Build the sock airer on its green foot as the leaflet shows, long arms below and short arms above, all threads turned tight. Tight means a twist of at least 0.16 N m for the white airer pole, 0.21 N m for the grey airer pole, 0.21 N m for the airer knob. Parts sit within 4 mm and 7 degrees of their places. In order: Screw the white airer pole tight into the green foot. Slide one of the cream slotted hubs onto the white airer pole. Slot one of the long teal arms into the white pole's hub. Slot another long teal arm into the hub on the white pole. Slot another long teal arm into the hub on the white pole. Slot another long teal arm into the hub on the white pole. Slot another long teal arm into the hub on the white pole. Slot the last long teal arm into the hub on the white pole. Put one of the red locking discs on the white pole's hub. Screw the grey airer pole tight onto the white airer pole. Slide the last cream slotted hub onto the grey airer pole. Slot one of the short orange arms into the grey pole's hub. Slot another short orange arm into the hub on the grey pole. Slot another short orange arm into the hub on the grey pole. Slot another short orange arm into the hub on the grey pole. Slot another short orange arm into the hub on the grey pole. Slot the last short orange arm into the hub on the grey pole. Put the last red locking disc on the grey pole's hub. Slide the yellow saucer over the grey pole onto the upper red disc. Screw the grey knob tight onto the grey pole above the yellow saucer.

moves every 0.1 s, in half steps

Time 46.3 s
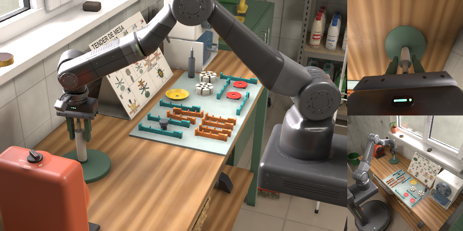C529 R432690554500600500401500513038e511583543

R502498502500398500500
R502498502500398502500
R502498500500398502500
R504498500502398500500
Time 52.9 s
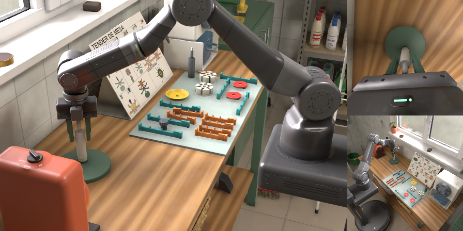C529 R432690554500600500597500523038e511583543

R504500502500396500500
R504498502500396500500
R502498502500396500500
R502498500500396500500
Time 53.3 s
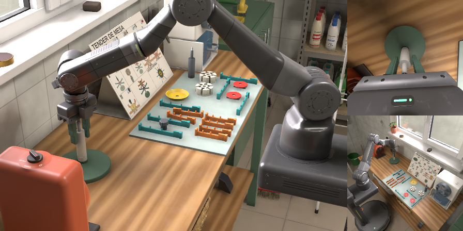C529 R432690554500600500552500585038e511583543

R502498500500398500500
R502498500500398500500
R502498502500396500500
R504498502500396500500
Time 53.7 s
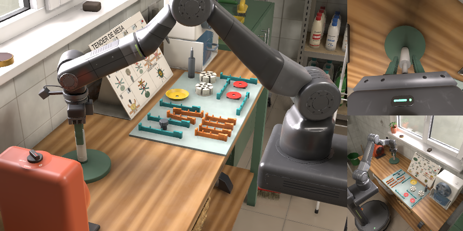C529 R432690554500600500477500597038e511583543

R504498502500398500500
R502498500500420502500
R502498500500462502500
R502498500500490500500
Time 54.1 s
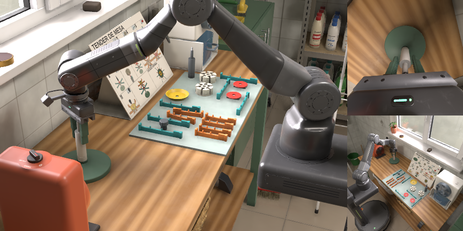C529 R432690554500600500436500577038e511583543

R502498502
R502498502500502500462
hold
hold
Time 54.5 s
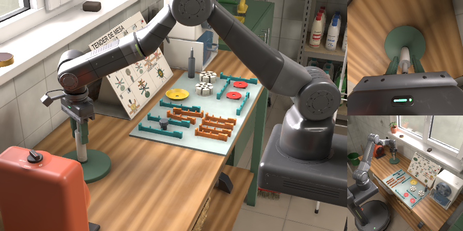C529 R432690554500600500436500577037e511583543

hold
hold
hold
R502498502500522500500
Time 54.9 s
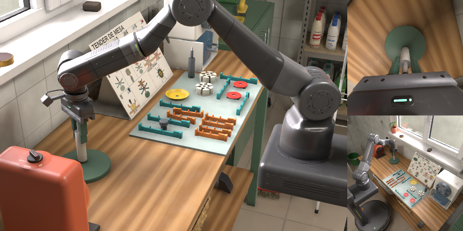C529 R432690554500600499438500578027e511583543

R502498502500566500500
R502498502500596500500
R502498502500604500500
R502498502500604500500
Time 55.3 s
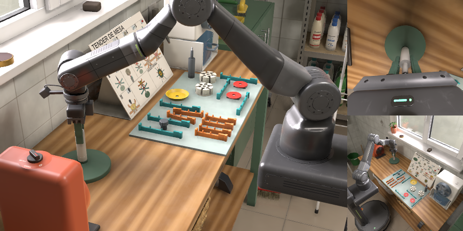C529 R432690554500600500503500600027e511583543

R502498502500604500500
R502498502500606500500
R502498502500606500500
R502498502500604500500
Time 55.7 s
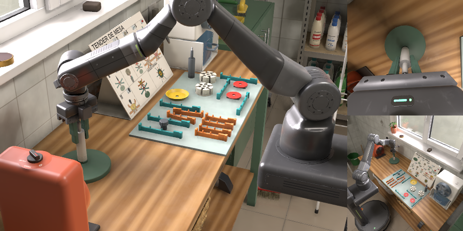C529 R432690554500600500573500568027e511583543

R502498502500604500500
R502498502498606500500
R502498502498608500500
R502498502500608500500
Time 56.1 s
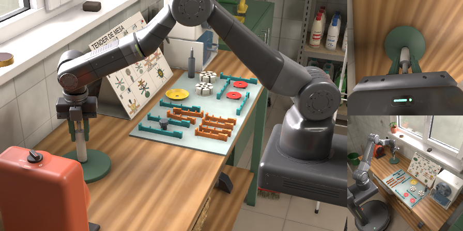C529 R432690554500600500600499497028e511583543

R502498502500608500500
R502498500500608502500
R502498500500608502500
R502498500500596502500
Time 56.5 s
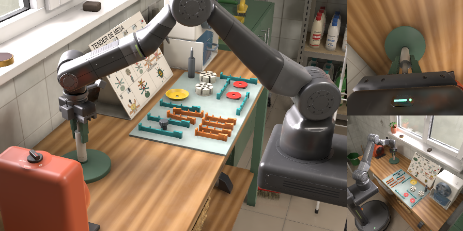C529 R432690554501600500569500427028e511583543

R502498502500578502500
R502498502500556502500
R502498502500540502500
R502498502500526500500
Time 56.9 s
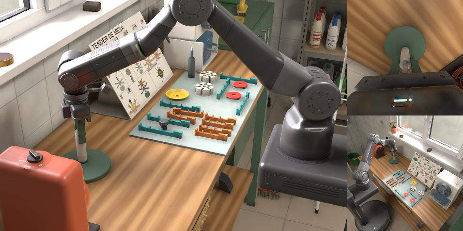C529 R432690554500600500538500407028e511583543

R502498502500516500500
R500498502500512502500
R502498502500508502500
R502498502500506500500
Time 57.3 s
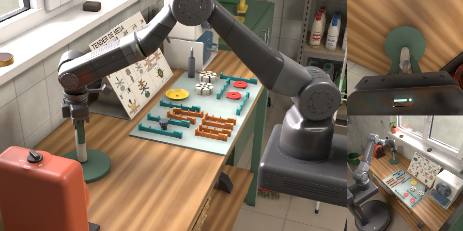C529 R432690554500600500532500405027e511583543

R502498502500504500500
hold
hold
R502498502500502500519
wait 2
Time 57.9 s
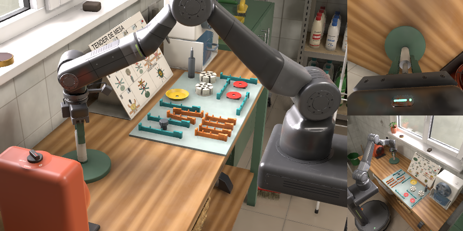C529 R432690554500600500531500405039e511583543

hold
R502498500
hold
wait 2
R508494502
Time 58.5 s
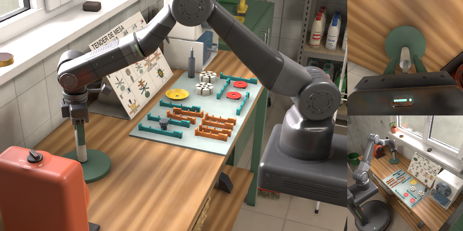C529 R432690554500600500530500405046e511583543

R518488506500498500500
R538484514
R558486524500496502500
R584492536
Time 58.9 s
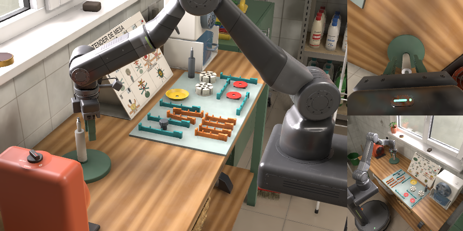C529 R442688558499600500532500405046e516577545

R602496546500496500537
R612500554500496498500
R614504560
R614508566
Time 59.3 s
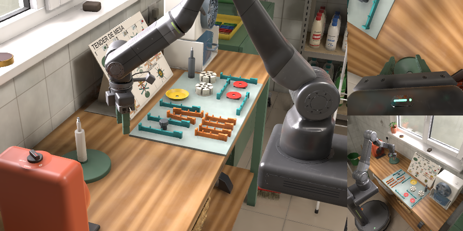C529 R466689570500600500534500406069e528565551

R610508570500500500500
R602508574500502500500
R598510576500506500500
R594510580500508498500
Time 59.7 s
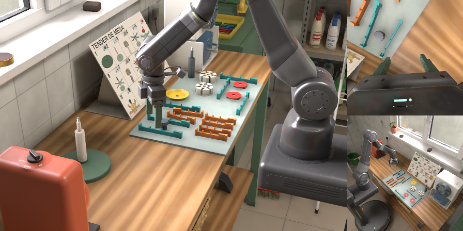C529 R488691587499600499531499405083e537559559

R588508584502510498500
R584508588502512500500
R578508592502514500500
R574510596500516498500
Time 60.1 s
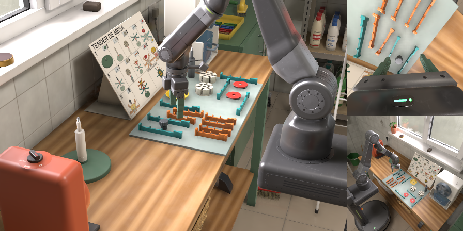C529 R505693606499600500522500403083e543557570

R568510600500516498500
R562510604502516500500
R558508608502518500500
R554508612502516498500
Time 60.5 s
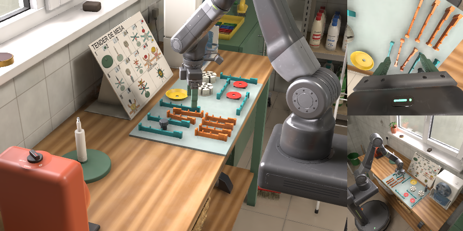C529 R519695629499600499509499400083e547559585

R548510616502514498500
R542510620502514500500
R538508622500512500500
R532508622500510500500
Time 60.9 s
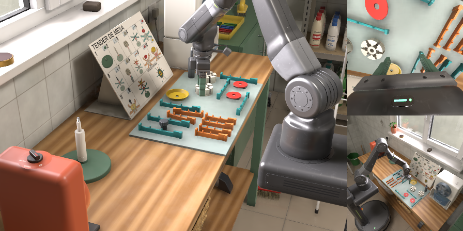C529 R528698656499600499500499400083e551566601

R526510620502508500500
R520514602
R514518580502502498500
R508516552
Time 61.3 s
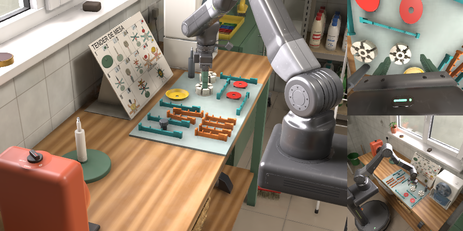C529 R531702677500600499497499400083e552575615

R504512528
R504506510
hold
R500498498
hold
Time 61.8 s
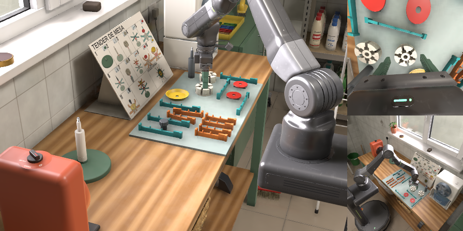C529 R532703679500600500497500400083e552578618

hold
hold
R500498496
R498498494
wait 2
